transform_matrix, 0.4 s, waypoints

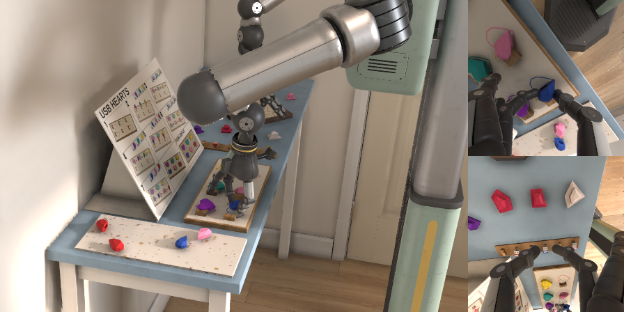R 401 -330 892, -6 14 -99, -100 1 7, 18, tips 0 -19 144, 23 102 129, 0 18 146, -23 102 129. L 339 106 847, 7 -6 -100, -71 70 -9, 21, tips 0 20 145, 23 -78 145, 0 -19 146, -23 -78 145. Base. Camera 77 1500 1669, 17 -88 -44, -97 -22 5
right matrix: -0.016 -0.998 -0.064 0.401 -0.990 0.006 0.144 -0.330 -0.143 0.065 -0.988 0.892; gripper: 0.018; thumb: 0.000 -0.019 0.144; index: 0.023 0.102 0.129; middle: 0.000 0.018 0.146; ring: -0.023 0.102 0.129
left matrix: -0.702 -0.708 0.072 0.339 -0.712 0.700 -0.058 0.106 -0.009 -0.092 -0.996 0.847; gripper: 0.021; thumb: 0.000 0.020 0.145; index: 0.023 -0.078 0.145; middle: 0.000 -0.019 0.146; ring: -0.023 -0.078 0.145
base: 0.000 0.000 0.000

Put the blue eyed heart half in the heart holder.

right gripper: 0.019; thumb: 0.000 -0.018 0.144; index: 0.023 0.102 0.130
left matrix: -0.677 -0.732 0.073 0.342 -0.736 0.675 -0.055 0.108 -0.009 -0.091 -0.996 0.833; gripper: 0.006; thumb: 0.000 0.012 0.143; middle: 0.000 -0.006 0.142
